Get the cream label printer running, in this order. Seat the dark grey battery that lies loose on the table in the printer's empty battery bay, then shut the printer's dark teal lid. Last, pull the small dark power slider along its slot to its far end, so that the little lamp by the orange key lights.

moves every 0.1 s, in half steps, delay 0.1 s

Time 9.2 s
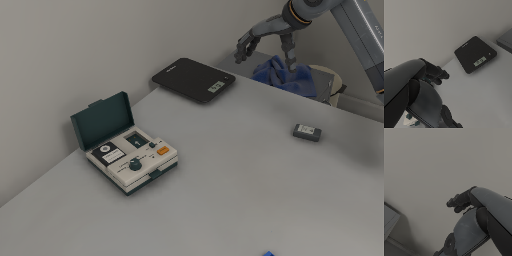C540 R583641660500600500417500556096t517487622i529606624m506607625r482607621e670653641 L539641479500600500582500443096t517513622i529394623m506393625r482393621e615652429

hold
Lm500502500
Lm500519499r501511502
Lm500544486r504542495
Li500501500m500555464r505563468
Lm500542457r504552450
Lm500519469r501524456
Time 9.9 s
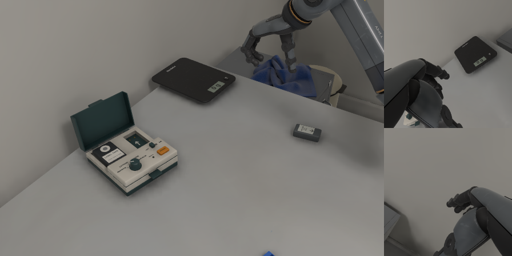C540 R583641660500600500417500556096t517487622i529606624m506607625r482607621e670653641 L539641479500600500582500443073t517513622i529395624m506451592r487456593e615652429

Lr500505478
Lm500502494r500501493
Li500501501m500500495r500499495
L508512500500510500500t500495501i499506501r500499496
L520530503501526498500
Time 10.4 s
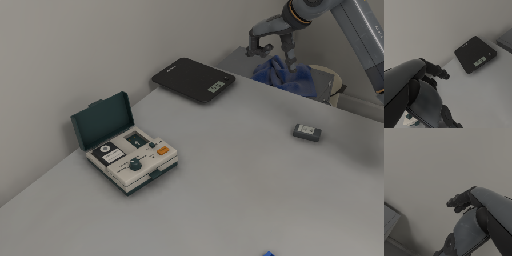C540 R583641660500600500417500556096t517487622i529606624m506607625r482607621e670653641 L540642479500600500580500440069t517512622i529397624m506456575r487460568e616653429

L532548504501544496500
L540564504501556496500t500497501i500501500
L546572506502562494500
L548572506502564494500e536506495
L548574506502564494500e535490484
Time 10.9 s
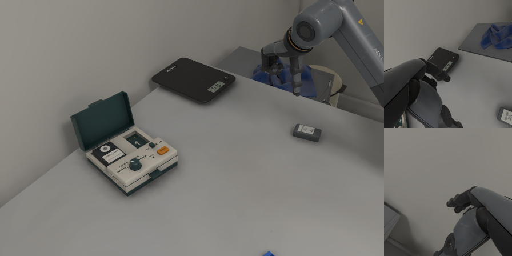C540 R583641660500600500417500556096t517487622i529606624m506607625r482607621e670653641 L551659481504600500540498408061t517506624i528401625m506456575r487460567e625659431

L546574506502564494500e526490486
L546572506501564496500e517478482
L546572506501564496500e510480486
L540562504502556494500e503482488
L530546504501542496500e498474485
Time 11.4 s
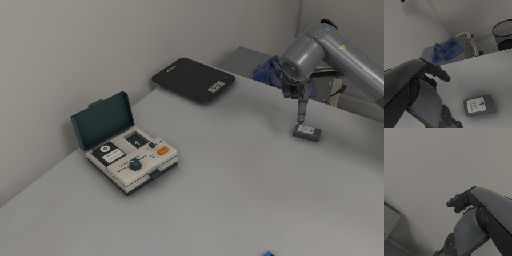C540 R583641660500600500417500556096t517487622i529606624m506607625r482607621e670653641 L564679482508600498482499402061t517506624i528401625m506456575r487460567e630654427

L518528503501526498500e497476487
L508510502e498488493
hold
hold
hold
hold
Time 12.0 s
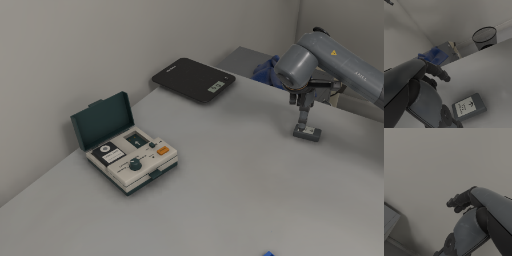C540 R583641660500600500417500556096t517487622i529606624m506607625r482607621e670653641 L566682483509600497470500404061t517506624i528401625m506456575r487460567e630651425

L504522501t500497500i500505501
L506546500500502500500t500492500i499510501
L506550500t500489500i499512500
L506540502t500490500i499510500
L504528501t499490499i499509499
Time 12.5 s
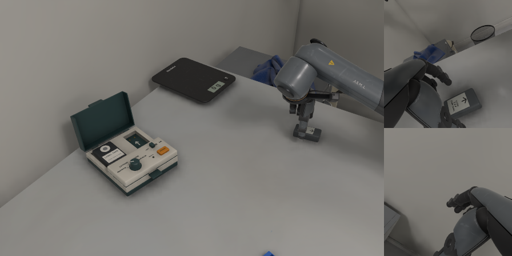C540 R583641660500600500417500556096t517487622i529606624m506607625r482607621e670653641 L568692483509600497470500405044t517496624i527414625m506456575r487460567e632653426

L502518499t500490500i499511500
L500508500t500490500i499511500
Lt500490500i499512500
Lt500492500i499511500
Lt500493500i500506500
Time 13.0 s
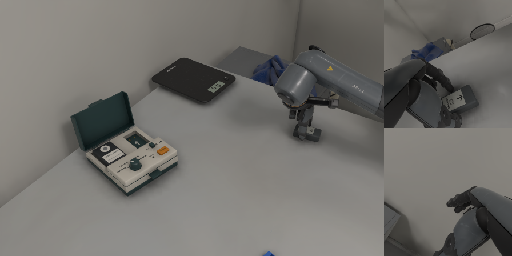C540 R583641660500600500417500556096t517487622i529606624m506607625r482607621e670653641 L568694483509600497470500405022t517481624i526431625m506456575r487460567e632653426

Lt500495500i500502500
Lt501491498i499511497m500500499r500500499
Lt502480494i498523491m500500497r500500497
Lt503472491i498531487
L498496499500498500500i498528488m500500497r500500497
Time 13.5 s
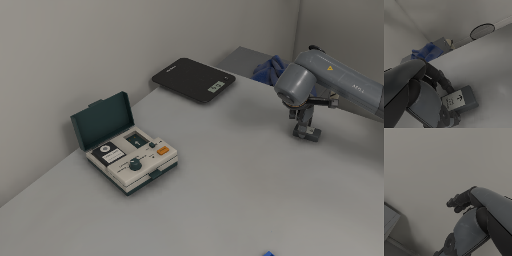C540 R583641660500600500417500556096t517487622i529606624m506607625r482607621e670653641 L568694483509600497470500405018t515479623i525434624m506456572r487460564e632653426

L490478497500484500500t505469491i497530487m500500497r500500497
L481456495500466500500t507469491m500500497r500500497
L471436492500450500500t508470491m500500497r500500497
L461428492500440500500t509472492i498527489m500500497r500500497
L451434489500436500500t508475494i498524491m500500497
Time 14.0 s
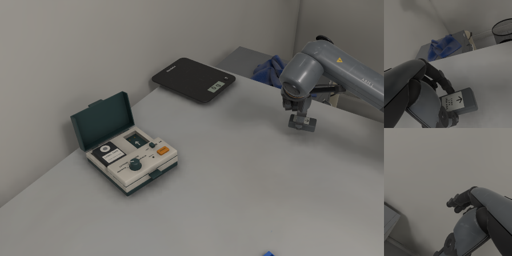C540 R583641660500600500417500556096t517487622i529606624m506607625r482607621e670653641 L561682481509600500505500400017t513479623i525435624m506456568r487460560e635653426

L441446487500436500500t507477494i498523492m500500497r500499497
L434462485502436501500t506478495i498521493m500500497
L426476483501436502500t506480495i498520493
L416488482499434502500t506482496i499518494m500499498r500499499
L412496481500434500500t505484497i498517495
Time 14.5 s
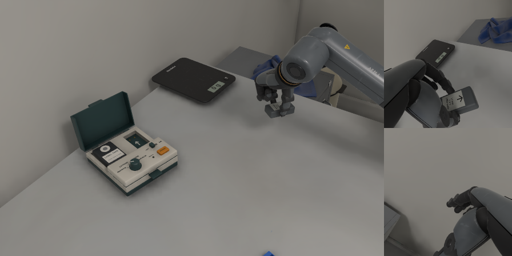C540 R583641660500600500417500556096t517487622i529606624m506607625r482607621e670653641 L542672477507600506563500422018t516479623i525434625m506456564r487459557e631653426

L410500480500436500500i498516495r500498499
L410500480499436502500i499517494
L410500480498434501500
L410500480498434501500
L410500480499436502500t504480496i499518494
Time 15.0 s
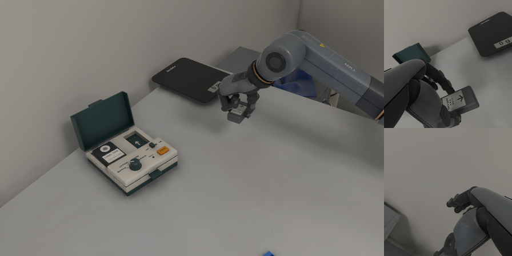C540 R583641660500600500417500556096t517487622i529606624m506607625r482607621e670653641 L517672472503600509596499473019t517481624i525435625m506455563r486457556e618650428

L410500480499436502500t504479495i499519493
L410500482498434501500t504478495
L410502482498434501500
L408504480498434501500i498520493
L410506480498434499500
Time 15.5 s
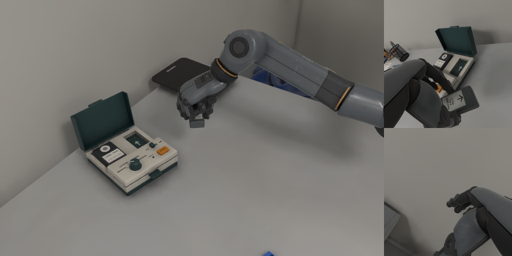C540 R583641660500600500417500556096t517487622i529606624m506607625r482607621e670653641 L491672466497600509594499534019t517480624i525435625m506455563r486457556e597647437

L410508480500434500500
L414510481498436501500
L432510484498448501500
L451508489498464501500
L475504493498480501500
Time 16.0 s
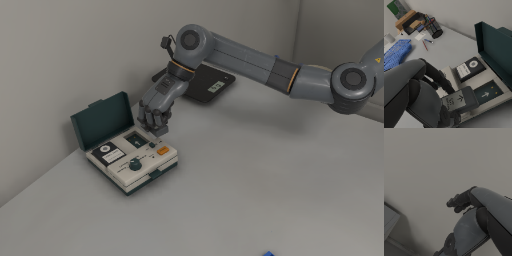C540 R583641660500600500417500556096t517487622i529606624m506607625r482607621e670653641 L470675462493600507565499576019t517480624i525435625m506455563r486457556e577643456

hold
hold
L502500501
hold
L490504508
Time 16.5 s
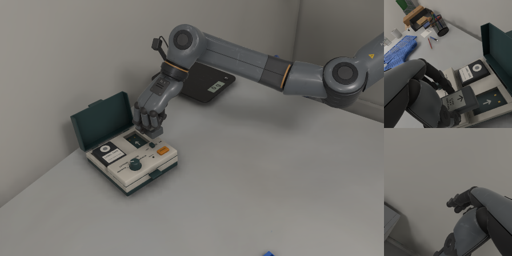C540 R583641660500600500417500556096t517487622i529606624m506607625r482607621e670653641 L469675462493600506562500578019t517480624i525435625m506455563r486457556e576643458

L470510521502500499500
L459520529
L463532530502502501500
L474538520
L487540509
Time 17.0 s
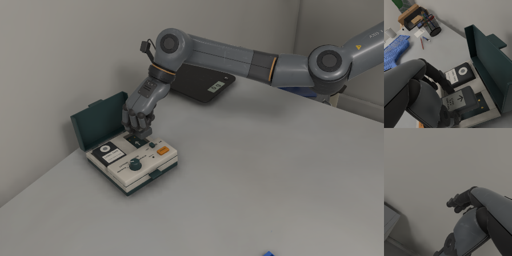C540 R583641660500600500417500556096t517487622i529606624m506607625r482607621e670653641 L461682468494600507563498578019t517480624i525435625m506455563r486457556e570641470

L497536503
L500526500
L501518498
L500516500
L502514501
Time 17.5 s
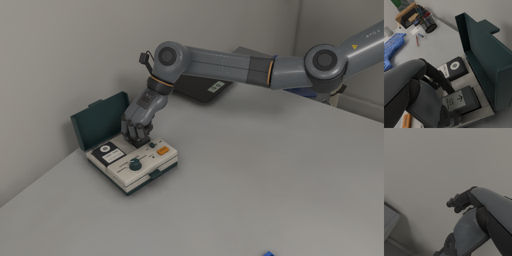C540 R583641660500600500417500556096t517487622i529606624m506607625r482607621e670653641 L460689468493599507563499578019t516480623i525435625m506455563r486457556e570643472

hold
hold
L499506502501500498500t503483497i499515495
L500504500t501494499i499505499
L500500500t500501500i500499500
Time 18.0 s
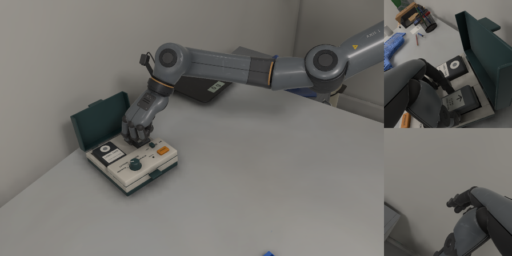C540 R583641660500600500417500556096t517487622i529606624m506607625r482607621e670653641 L460689468493599508563498578020t516481624i525434625m506455563r486457556e570643472

L499494502t500501500i500499500
L501476502t500502500i500498500
L507458506498506499500t500502500i500498500
L518466519496522499500t501505500i501494500m500501502r500501502e515500460
L529488532495534497500i501491500m500501505r500502506e523510450
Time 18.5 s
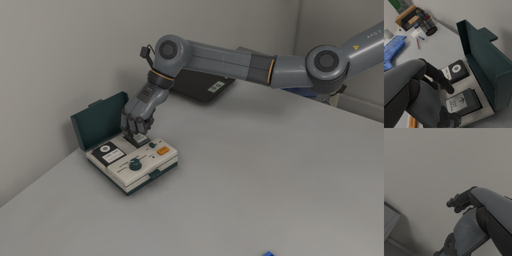C540 R583641660500600500417500556096t517487622i529606624m506607625r482607621e670653641 L462683470494600507569499573025t516484624i526430625m506455564r486457556e571643468

L526510527495530497500t501501500m500500506r500503506
L516524519497520497500t500499500m500500506r500502507
L508530510498510499500i500499500m500500506r500501505
L503532505500504500500m500501505
L502538501r500500502
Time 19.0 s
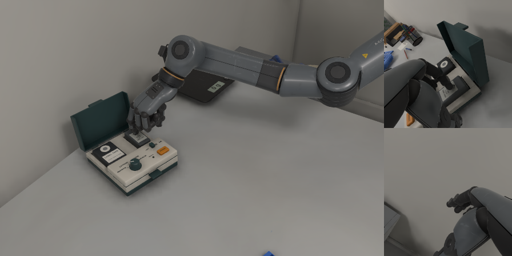C540 R583641660500600500417500556096t517487622i529606624m506607625r482607621e670653641 L466687475495600504580501560030t517485624i526422625m506456573r487460565e575646462

L501540498i500502500m500500502
L500540500
L502540501
hold
hold
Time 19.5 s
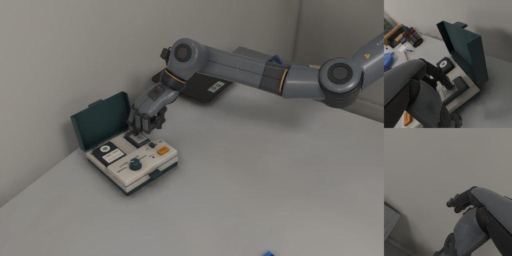C540 R584641660500600500417500556096t517487622i529606624m506607625r482607621e670653641 L466687475493600503580504560029t517485624i526422625m506456575r487460566e576647462

L500514500502504492500
L500484500502508494500
L498444501501512498500i500503500
L497406503498514501500i500501500
L496396509497516503500
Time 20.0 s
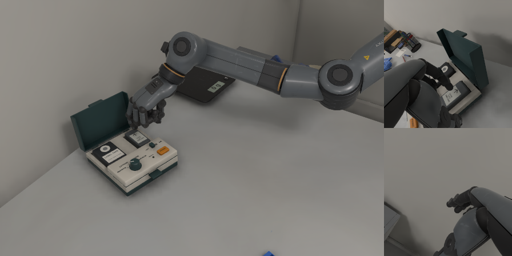C540 R583641660500600500417500556096t517487622i529606624m506607625r482607621e670653641 L465677475494600503585504553028t517485624i526424625m506456575r487460566e576644459

L487406517497516505500i500499500e486462498
L465436538497516505500
L447466559499514504500
L442490572499512504500
L447510569497510503500
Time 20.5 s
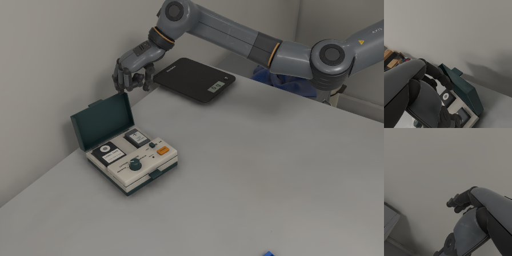C540 R583641660500600500417500556096t517487622i529606624m506607625r482607621e670653641 L455661487490599502591508540029t517485624i526423625m506456575r487460566e568635471

L466538543499506504500
L489558512
L516544479500500500500
R501498498 L533514459501500498500
L542496449503500497500
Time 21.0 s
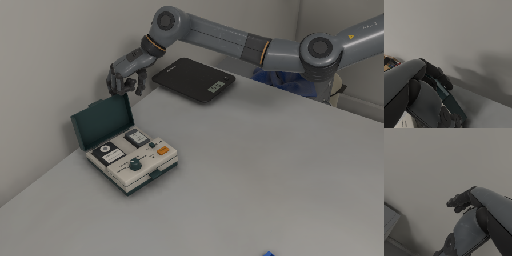C540 R583641660500600500417500556096t517487622i529606624m506607625r482607621e670653641 L454670489490599501592509538029t517485624i526423625m506456575r487460566e569639472

L545494446503500495500e530504427
L545502446502500492500
R500500500 L543514447502500492500
L538528450504500493500
L535536453503500495500
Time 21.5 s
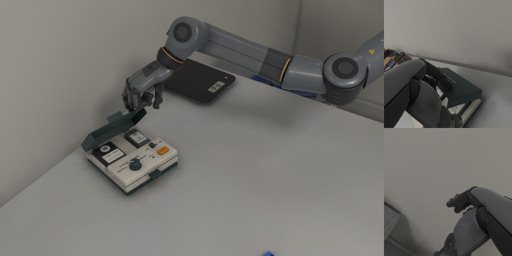C540 R583641660500600500417500556096t517487622i529606624m506607625r482607621e670653641 L466673474495600504592503538029t517485624i526423625m506456575r487460566e578641454

L528542464502500494500
L520544472
L512540485
L508534492
L505528495
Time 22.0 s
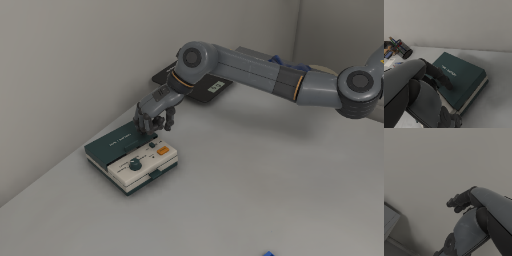C540 R583641660500600500417500556096t517487622i529606624m506607625r482607621e670653641 L471683467497600505593501538029t517485624i526423625m506456575r487460566e583645449

L505528495501500498500
L503528495
L503524495
L503500495
L507476489
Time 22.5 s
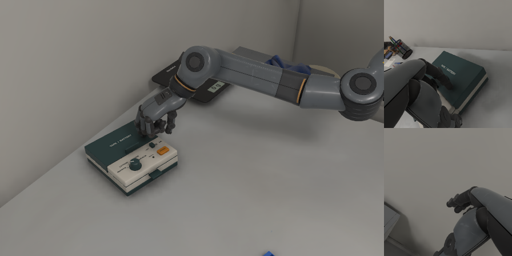C540 R583641660500600500417500556096t517487622i529606624m506607625r482607621e670653641 L472684467497600505593501538029t517485624i526422625m506456575r487460566e584645448

L509462475
L515462460
L517480459
L511494466
L505502481
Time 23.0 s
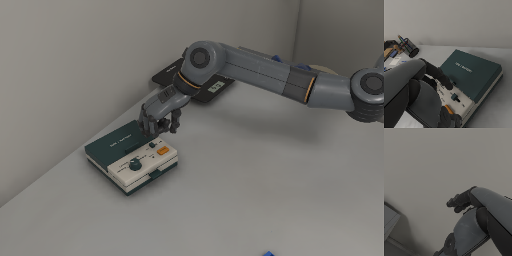C540 R583641660500600500417500556096t517487622i529606624m506607625r482607621e670653641 L476677458498600505593500538029t517485624i526423625m506456575r487460566e587642443

hold
R500500500
hold
L501502498
L502514499
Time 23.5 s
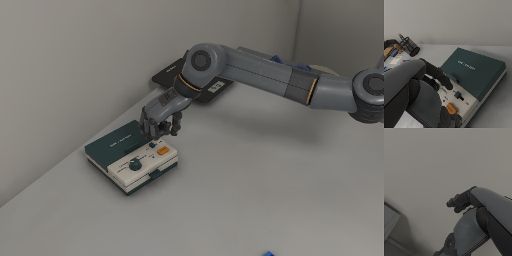C540 R583641660500600500417500556096t517487622i529606624m506607625r482607621e670653641 L476678457498600505593500538029t517485624i526423625m506456575r487460566e588642442

R500500500 L504524501
L504526501
L503522503
L505516503
L507514506e505498495
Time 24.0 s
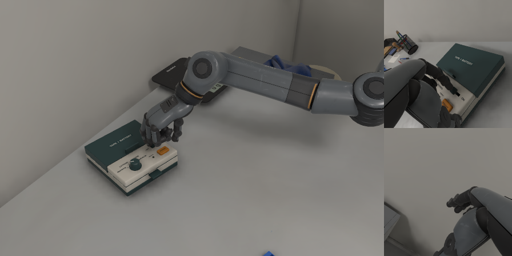C540 R583641660500600500417500556096t517487622i529606624m506607625r482607621e670653641 L477682457497600505592501538029t517485624i526422625m506456575r487460566e589644442

L508514508
L508514508
L508514508i500504500
L508514508
Li500504500
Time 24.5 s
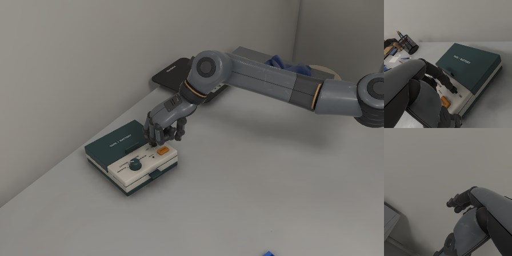C540 R583641660500600500417500556096t517487622i529606624m506607625r482607621e670653641 L478682459496600505592502538029t517485624i526422625m506456575r487460566e590644441

hold
L502514501
hold
L502510501t500503500i500498501
L502490501t500509500i501491501
L504464501t500514500i501484500
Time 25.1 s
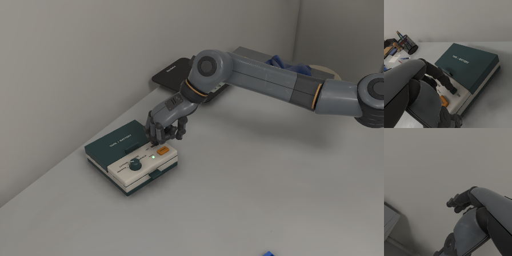C540 R583641660500600500417500556096t517487622i529606624m506607625r482607621e670653641 L479682459497600505592501538033t517488624i526421625m506456575r487460566e590643441

R500500500 L512434503t500517500i502479499
L527418507t500516500i501485500
L547422508t500515498i501490499
L563434512i501493499
L567440513
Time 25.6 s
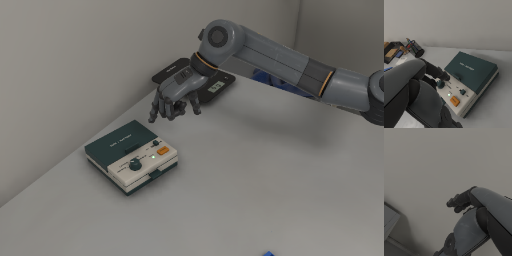C540 R583641660500600500417500556096t517487622i529606624m506607625r482607621e670653641 L488663461497600505593501538067t517511622i529399625m506456575r487460566e595638435

L565442513
L555452512
L539466508
L520482503
hold
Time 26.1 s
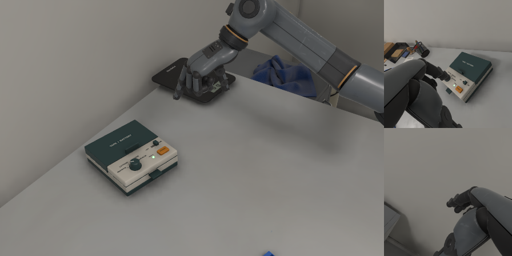C540 R583641660500600500417500556096t517487622i529606624m506607625r482607621e670653641 L501652464497600505592500538070t516513622i529396624m506456575r487460566e600639431

hold
hold
R500500500
hold
hold
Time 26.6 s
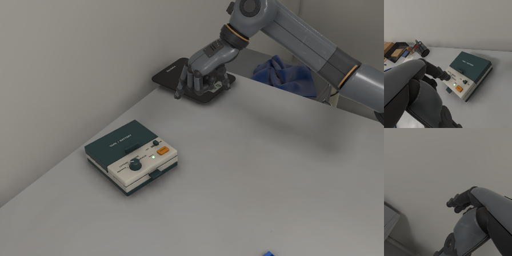C540 R583641660500600500417500556096t517487622i529606624m506607625r482607621e670653641 L501652464498600505593500538070t516513622i529396624m506456575r487460566e600638431

hold
hold
hold
hold
hold
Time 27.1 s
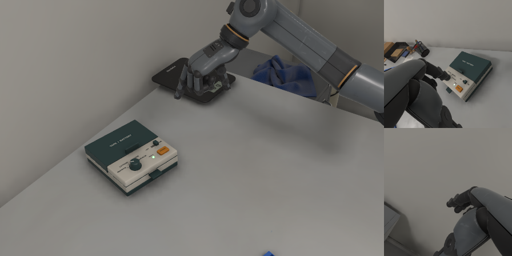C540 R583641660500600500417500556096t517487622i529606624m506607625r482607621e670653641 L501652464498600505593500538070t517513622i529396624m506456575r487460566e600638431

done
